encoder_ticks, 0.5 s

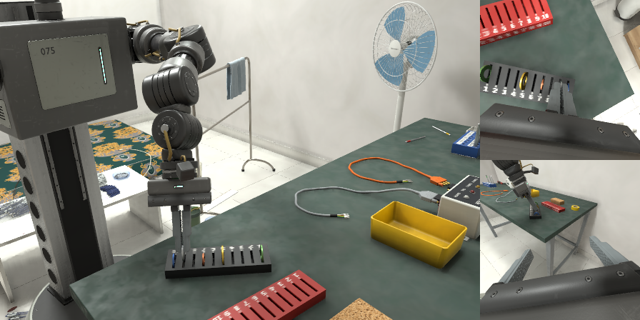R joints -30 43 44 132 -49 -1 -134, 416 -415 111, 85 44 -29, 52 -80 30, 110. L joints 94 -15 -109 48 -53 8 -68, 662 -131 54, 29 -31 -90, -73 -69 0, 3. Torso joints 631. Camera 1131 -506 469, -60 70 -39, 76 65 -3
1707,2543,2549,3554,1487,2035,520,110,3116,1882,808,2591,1443,2134,1274,3,631

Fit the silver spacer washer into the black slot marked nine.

1707,2543,2550,3555,1487,2036,520,110,3107,1880,803,2586,1450,2132,1271,0,631
